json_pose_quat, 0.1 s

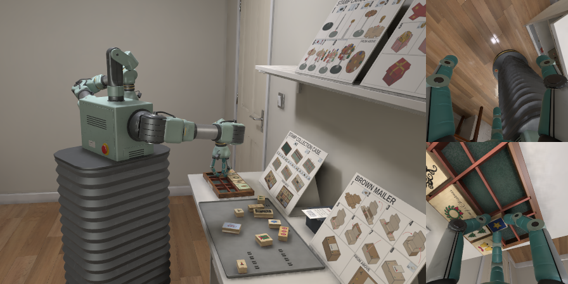R 569 -77 862, 4 -3 -100, 0 100 -3, 27, tips 0 -21 147, 19 11 146, -19 11 147. L 303 332 1114, 0 -1 -100, 76 -65 0, 142, tips 0 82 147, 71 -41 147, -71 -41 147. Base. Camera -797 -1339 1507, 69 68 -25, 70 -71 2
{"right": {"position": [0.569, -0.077, 0.862], "rotation": [0.019, -0.001, 1.000, -0.014], "gripper": 0.027, "thumb": [0.000, -0.021, 0.147], "index": [0.019, 0.011, 0.146], "middle": [-0.019, 0.011, 0.147]}, "left": {"position": [0.303, 0.332, 1.114], "rotation": [0.003, 0.907, 0.420, -0.001], "gripper": 0.142, "thumb": [0.000, 0.082, 0.147], "index": [0.071, -0.041, 0.147], "middle": [-0.071, -0.041, 0.147]}, "base": [0.000, 0.000, 0.000]}

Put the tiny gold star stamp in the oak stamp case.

{"right": {"position": [0.570, -0.078, 0.861], "gripper": 0.012, "thumb": [0.000, -0.015, 0.144], "index": [0.016, 0.008, 0.144], "middle": [-0.012, 0.004, 0.144]}, "left": {"position": [0.303, 0.331, 1.114], "rotation": [0.002, 0.907, 0.420, -0.001]}}
